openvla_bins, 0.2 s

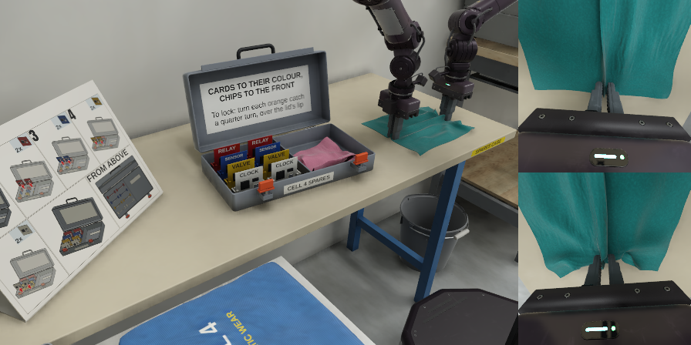R 580 -178 1456, -1 85 53, -52 -46 72, 11. L 389 -112 1353, 1 85 53, 51 46 -73, 8. Base. Camera 638, 0 -85 -53

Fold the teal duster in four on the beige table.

128 128 128 128 129 129 12 127 128 128 127 128 127 6 128 128 128
